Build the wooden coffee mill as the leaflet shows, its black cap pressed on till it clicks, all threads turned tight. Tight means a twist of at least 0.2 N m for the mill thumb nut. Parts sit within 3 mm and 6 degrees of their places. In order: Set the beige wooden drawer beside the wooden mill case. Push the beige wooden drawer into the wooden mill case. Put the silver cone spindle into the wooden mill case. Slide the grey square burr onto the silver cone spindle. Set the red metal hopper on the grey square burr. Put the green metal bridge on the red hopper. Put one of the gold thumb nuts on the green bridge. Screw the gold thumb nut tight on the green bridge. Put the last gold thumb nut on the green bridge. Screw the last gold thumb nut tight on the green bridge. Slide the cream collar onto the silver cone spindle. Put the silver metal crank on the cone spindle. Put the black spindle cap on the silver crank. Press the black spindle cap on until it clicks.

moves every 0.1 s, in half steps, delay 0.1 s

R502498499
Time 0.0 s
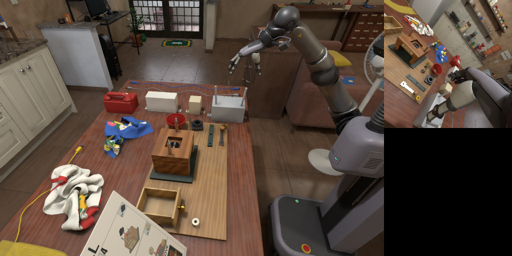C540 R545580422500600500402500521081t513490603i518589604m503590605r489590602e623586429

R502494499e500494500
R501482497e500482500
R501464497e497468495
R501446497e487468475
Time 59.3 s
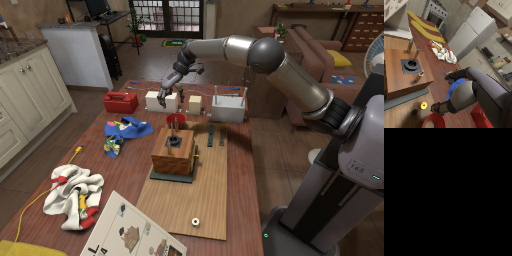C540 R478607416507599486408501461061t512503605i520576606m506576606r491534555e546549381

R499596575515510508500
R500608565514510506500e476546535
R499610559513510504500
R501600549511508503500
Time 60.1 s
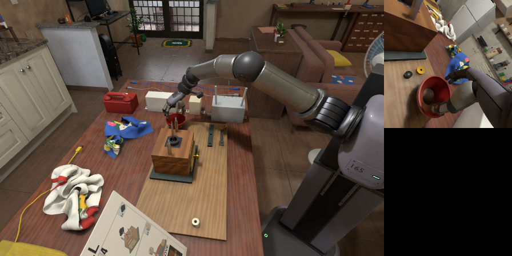C540 R477638436501600499405500469061t512503605i520576606m506576606r491534555e540562393

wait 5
R501498497
hold
R498498496
hold
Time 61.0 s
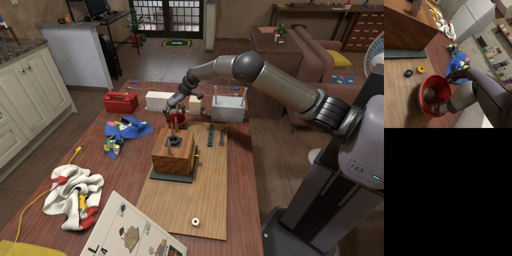C540 R477638437500600500405500469061t512503605i520576606m506576606r491534555e540563394

R501498497
hold
hold
Rt500499500i499502499
Rt500491499i499511497m500506499r500500505
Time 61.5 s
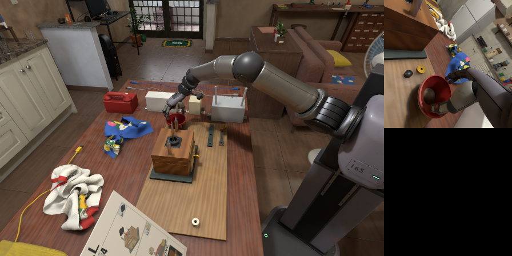C540 R477638436500600500405500469061t512503605i520576606m506576606r491534555e540563394

Rt500479495i499523492m499518495r499506523
Rt499472489i498528487m498525491r498540541
Rt499476487i498523487m498523490r496564531
Rm499518489r498564509
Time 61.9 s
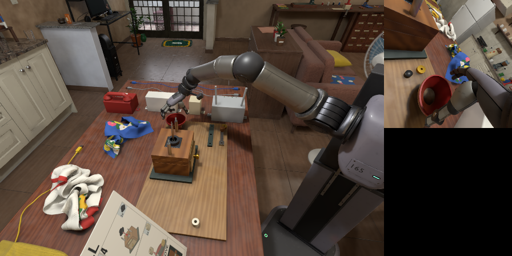C540 R477638436500600500405500469081t512479598i519602596m504597599r489553592e540563394

Rt501494494m499511493r501538493
Rt502497496r502516493
Rt501499498m500502499r501509495
R502502499t500506505i500495504m500495504r500498503
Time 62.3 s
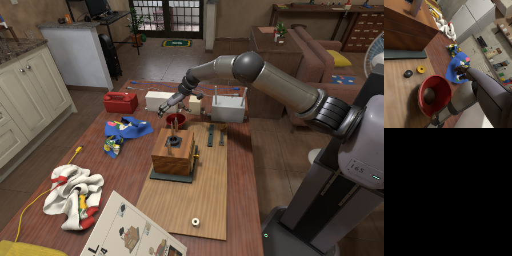C540 R477638436500600500405500469081t513469590i518610590m503611591r490606591e540563394

R504510498t500510508r500497503
R504518498t500505504i500495504m500495504r500495504
R504522498i500495504m500495504r500496503
R502524499i500495504m500495504
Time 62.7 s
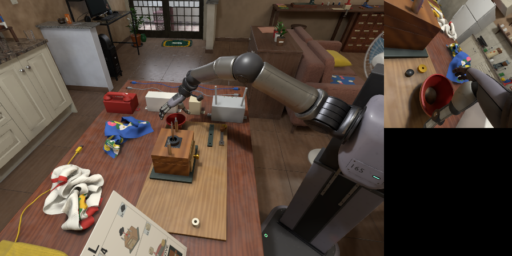C540 R477641436500600500405500469081t513476595i518605594m503605595r490604594e540564394

R502524499
R502518499t500502501
R502510499t500502502
Rt500502501i500497501m500498500
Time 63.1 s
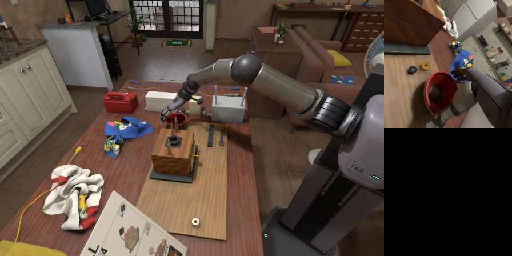C540 R477644436500600500405500469081t513476595i517600598m503601599r490601595e540565396

Ri501500500m500500499
Rt500501501i500501500m500501500
Rm500501500
Rt500504503i500494504m500496503r500495503
Rt500505502i500492504m500495503
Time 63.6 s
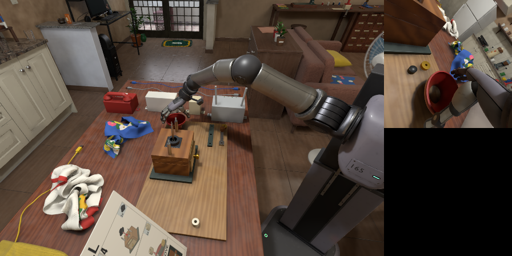C540 R477645437500600500405500469081t513479597i518600598m503601599r490601596e540566396

Rt500505502i500492504m500495503r500495503
Ri500493503m500495503r500496503
Rt500501501m500496503r500496503
Rt500501501i500500501m500495503r500495503
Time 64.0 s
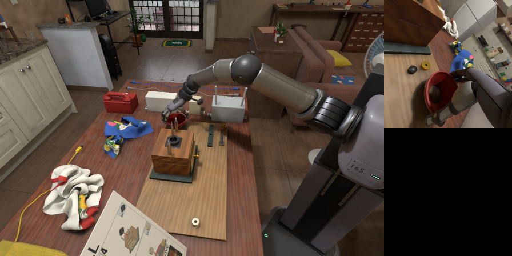C540 R477645437500600500405500469081t513484600i518591603m503594603r490595600e540566396

Rt500502501i500502499m500495502r500494502
Rt500503502m500494501r500494501
Rt500504502m500495500r500495500
Rt500503501i500498501m500499500
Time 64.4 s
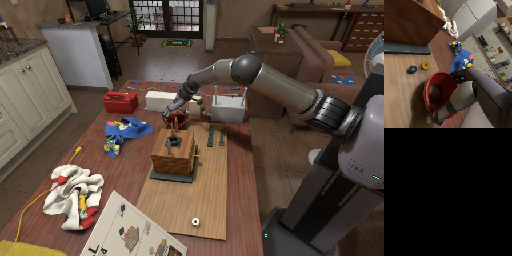C540 R477645437500600500405500469081t512485601i518592602m503589605r490588602e540566396

Rt500509502i500494502m500499500
Rt500515503i500491503m500496501
R503486496t500515503i500491503m500494501r500496501
R503464496i499490503m500492502r500495501e501488484
R502434490
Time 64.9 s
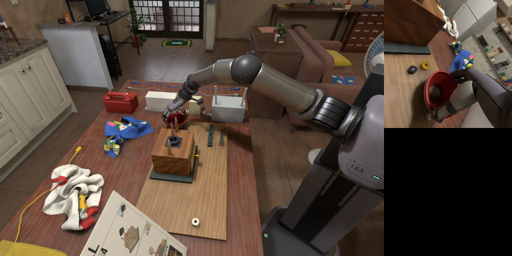C540 R477645437500600500405500469081t513489602i518591603m503590605r490587602e540565396

R502408478500496500500
R503390467t498513503
R503382462502494499500
R504378460e522454455
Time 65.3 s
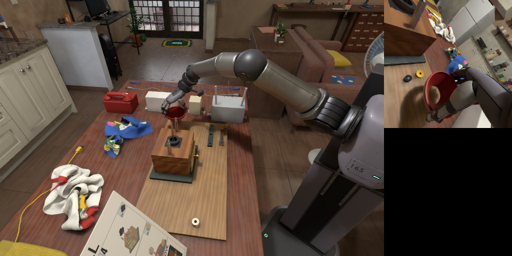C540 R477633434500600500405500468081t514489602i518590603m503589606r489585602e541559390

R504376460500494500500e523460457
R504376460t499516503i500493502m501495500e523462461
R504376460500494500500e525464469
R503384453500494500500e524468472
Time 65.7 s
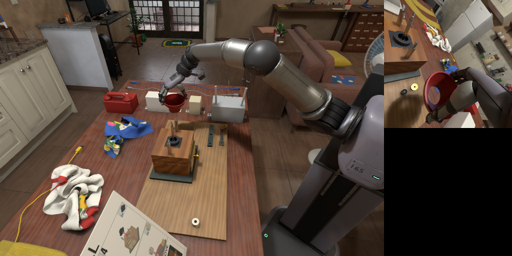C540 R478610427500600500406500465081t512487602i518589604m503588606r489585602e546551382

R504396446500492500500e523472470
R503420428500490500500e523476457
R506450407500488500500t498513502i499490503m501492501e521478441
R506476386500486500500e524482429
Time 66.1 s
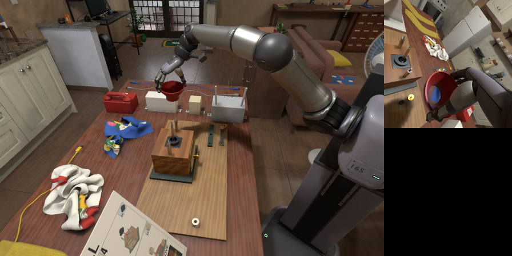C540 R478591418500600500408500461081t513489603i518591603m503590605r489586602e550545376

R508492376498484501500e526486424
R507500375498484501500e526492425
R507504379498484501500e524496429
R506508395500486500500
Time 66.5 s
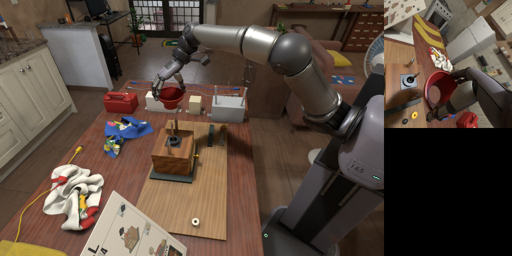C540 R479589397500600500412500453081t513489603i518591603m503590605r489586602e554542363

R507514422500490500500
R505514453500494500500t498511502r501495501
hold
hold
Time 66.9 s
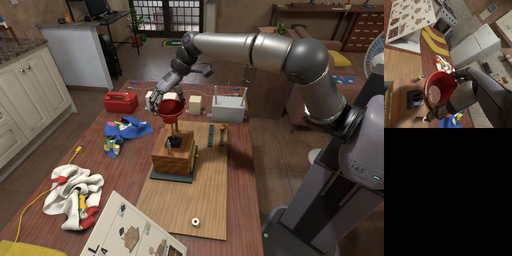C540 R479591382500600500415500447081t513489603i518591603m503590605r489586602e558542354

hold
hold
R504496498
hold
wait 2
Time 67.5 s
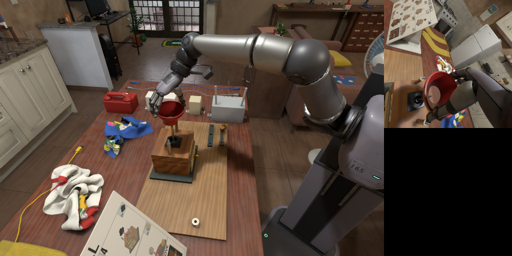C540 R479591382500600500415500447081t513488603i518590604m503589605r490586602e558542353

R502498499
hold
R503502501496500497500t497511502
R503508501495500496500
R504516503495500498500
R504526503
R506542499498500505500
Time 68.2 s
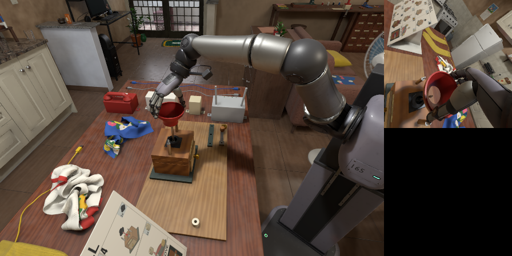C540 R479593382501600498415500447081t512488603i518590604m503589605r490586602e557543355

R506556499499500507500e496508493
R508566498500500509500e494510492
R508568498503500510500e492512493
R506560499503500510500e494508497
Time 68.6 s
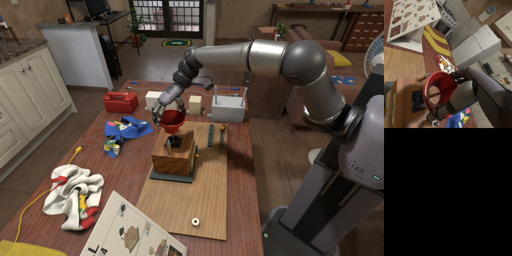C540 R480602382498600497415496447081t512488603i518590604m503589605r490586602e556543354

R506546499e493506499
R504528500500500504500e494504501
R504512498
Rt499511502r501495501
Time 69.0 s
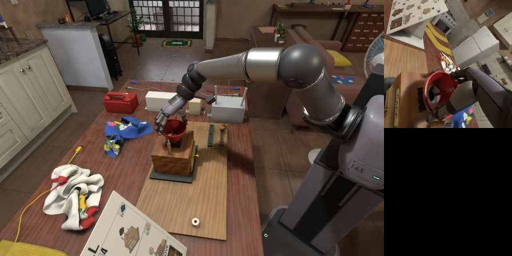C540 R480611382493600498416493447081t512488603i518590604m503589605r490586602e555545353

hold
hold
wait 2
R504498500502500499500
R508500498
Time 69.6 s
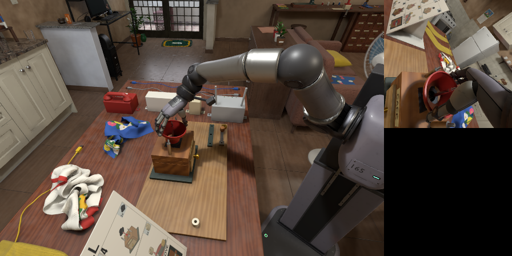C540 R480612382493600497416493447081t512488603i518590604m503589605r490585602e555545353

R508502498
R506504499
R503504501
hold
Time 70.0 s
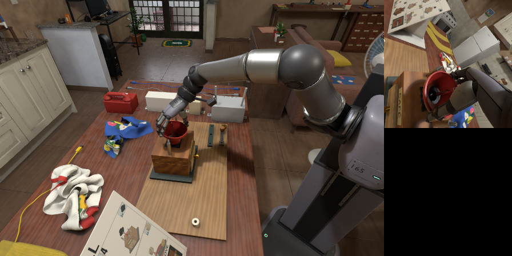C540 R481613382493600498416493447081t512488603i518590604m503589605r490585602e556545353

R500502500
R499500498
R499498498
R499498498
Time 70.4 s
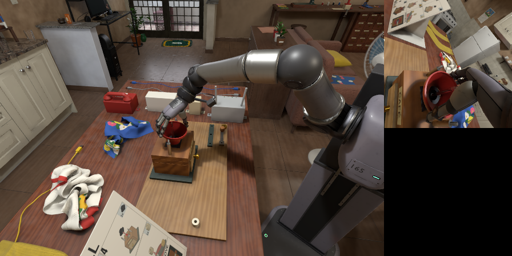C540 R481613382493600498416493447081t513488603i518590604m503589605r490585602e555545353

R497500499500500496500
R496500500499500489500
R494502501497500486500
R494504501497500486500
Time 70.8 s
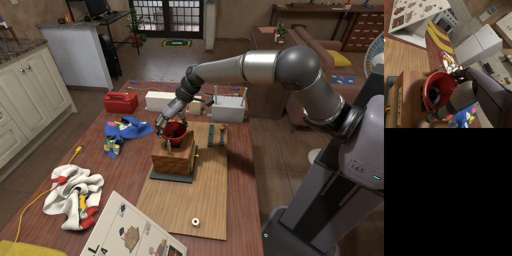C540 R480614382497600498416497447081t513488603i518590604m503589605r490585602e554546353

R497506499
R501508497500500496500
R504510498
R504510498
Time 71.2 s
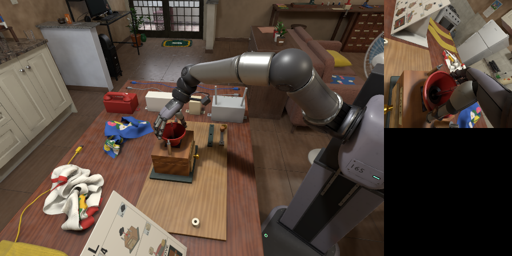C540 R480615382503600497415501447081t513488603i518590604m503589605r490585602e552547355

R502508499
R502504499
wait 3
R502502499t499505502i499495502m500496501r500497501
Rt500501500i500499500m500500501r500499500
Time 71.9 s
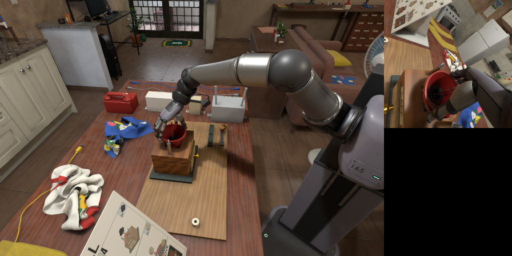C540 R480617382503600497415501447081t513488603i518590604m503589605r490585602e551548355

Rt501500500i500502499m500502499r500502500
Rt501500500i500504498m500504498r500504500
Rt500499500i500505497m500505497r500505500
Rt500496498i500509494m500508495r500510496
